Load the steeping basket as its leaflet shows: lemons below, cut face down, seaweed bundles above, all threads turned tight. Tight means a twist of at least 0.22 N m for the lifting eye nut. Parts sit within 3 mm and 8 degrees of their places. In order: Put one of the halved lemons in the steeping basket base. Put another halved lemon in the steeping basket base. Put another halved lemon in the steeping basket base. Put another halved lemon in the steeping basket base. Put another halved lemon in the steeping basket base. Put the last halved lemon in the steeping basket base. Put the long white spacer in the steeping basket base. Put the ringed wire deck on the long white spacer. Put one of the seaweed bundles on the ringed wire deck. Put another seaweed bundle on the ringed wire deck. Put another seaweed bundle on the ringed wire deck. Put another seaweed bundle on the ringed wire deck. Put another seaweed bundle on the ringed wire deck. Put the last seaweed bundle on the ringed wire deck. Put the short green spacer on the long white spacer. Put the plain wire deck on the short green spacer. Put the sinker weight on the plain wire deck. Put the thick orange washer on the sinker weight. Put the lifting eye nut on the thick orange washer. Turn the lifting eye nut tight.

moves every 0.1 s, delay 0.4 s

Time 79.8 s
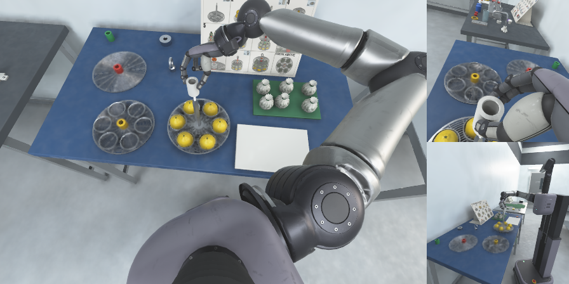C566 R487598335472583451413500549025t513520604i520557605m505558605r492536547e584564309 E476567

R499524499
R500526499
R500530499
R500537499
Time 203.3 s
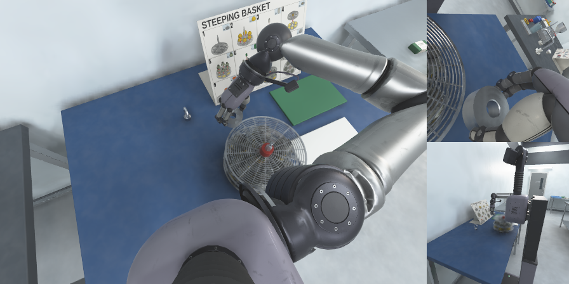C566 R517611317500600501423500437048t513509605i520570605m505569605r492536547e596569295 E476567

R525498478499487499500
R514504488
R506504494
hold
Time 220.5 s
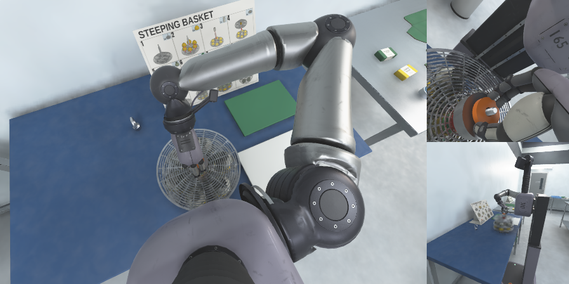C566 R491613286500600500527500404030t513517605i520559605m505558605r492536547e552561326 E476567

Rt501510498i500495499m500496499
Rt500503500i500498500m500499500
Rt500499500i500501500m500501500
Rt500498500i500502500m500502500
Rt500497500i500504500m500503500
Rt500496500i500505500m500504500
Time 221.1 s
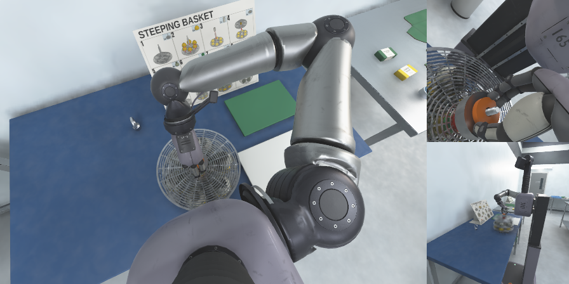C566 R491613286500600500527500404030t513517605i520559605m505558605r492536547e552561326 E476567

Rt500495500i500505500m500506500r500499504
Rt500498500i500504500r500498505
Rr500498506
Rt500501500r500499505
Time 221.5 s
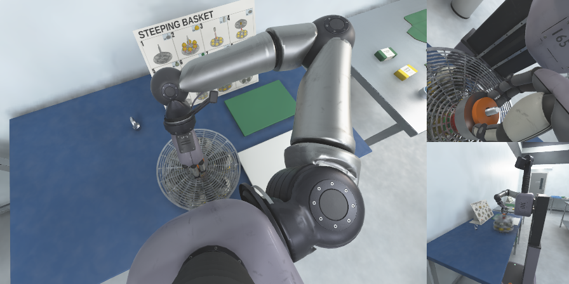C566 R491613286500600500527500404034t513514605i520561605m505560605r492536547e552561326 E476567

hold
hold
R499489499r500500501
R497481500500501500500t500498500i500502500m500502500
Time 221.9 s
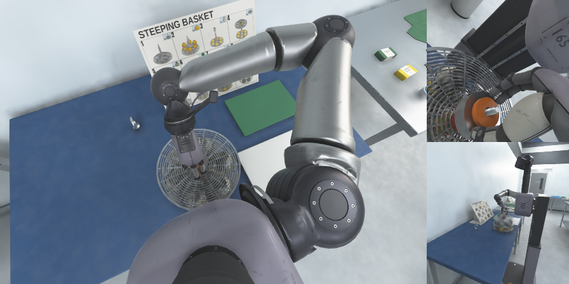C566 R491613286500600500527500404043t513511605i520566605m505566605r492534552e552561326 E476567

R488480508500507500500
R477488516500514500500m500502500
R466501525500521500500e489503503
R459511529500525500500e484507504
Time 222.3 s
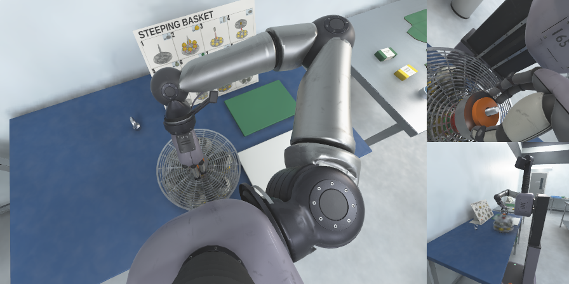C566 R491613286500600500527500404042t513511605i520566605m505566605r492533555e552561326 E476567

R456518532500526500500e482511505
R455521533501527500500e481511505
R455523533501527500500
R455523533501528501500
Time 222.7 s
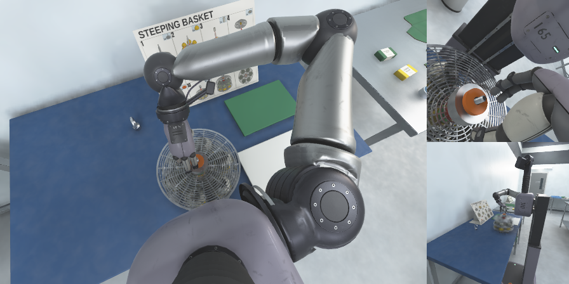C566 R486609289500600500516500401046t513510605i520568605m505568605r492533555e551559326 E476567

R455524532501528501500
R455523533501527501500
R455523533501527500500
R455523533501527500500
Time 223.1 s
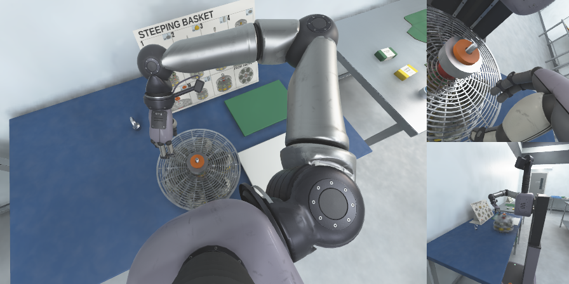C566 R473614299501600499488500401046t513510605i520568605m505568605r492533555e545562327 E476567

R455523533501528500500
R455523532501528501500e472514500
R455523532501528501500
R455523532501527501500
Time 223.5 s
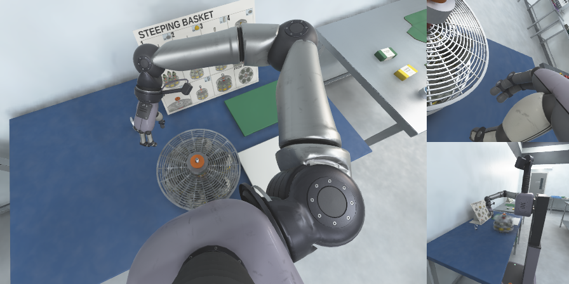C566 R459622309501600500461500408046t513510605i520568605m505568605r492533555e537565328 E476567

R455523533501527501500
R456522532501527501500
R461519528501524501500
R469516522501520501500
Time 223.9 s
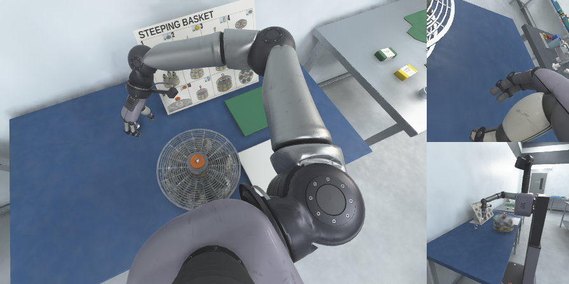C566 R446629319501600499436500423046t513510605i520568605m505568605r492533555e529568328 E476567

R480510514
R489505507
hold
R498500500500501500500
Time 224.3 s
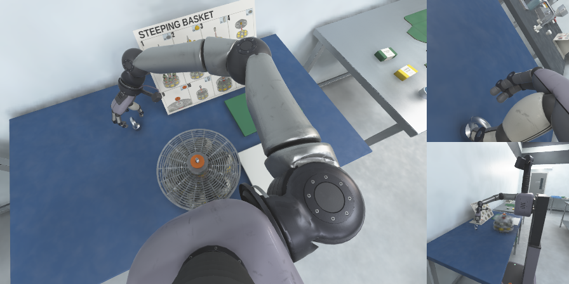C566 R432636329500600500417500444046t513510605i520568605m505568605r492533555e518572326 E476567

hold
hold
hold
hold
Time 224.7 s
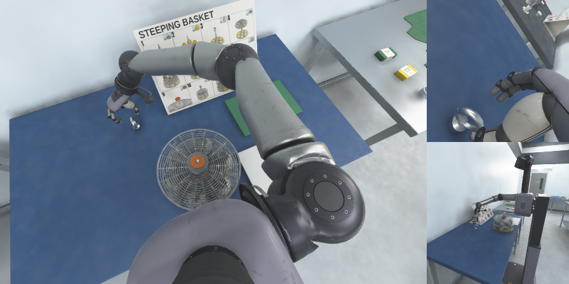C566 R427638333500600500412500453046t513510605i520568605m505568605r492533555e514574324 E476567

Rt500498500i500503500m500502500r500500501
Rt500492501i499510501m499507501r500498511
Rt500485500i498516500m499514501r499509533
Rt500483498i498515499m498518500r497539546
Rt500487497i498510498m498515499r498555536
Rt500493498i499506498m499509499r499549516
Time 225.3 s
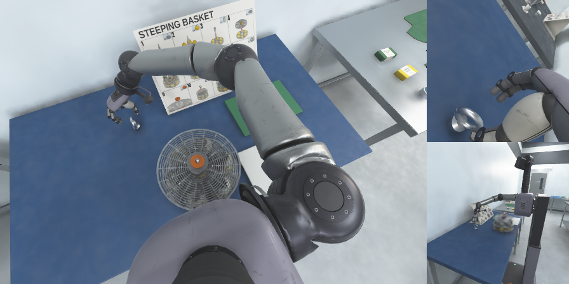C566 R427638333500600500411500454048t513509605i520570605m505569605r492533556e514574324 E476567

Rr500522501
Rr500510498
Rt500499500i500501500
hold
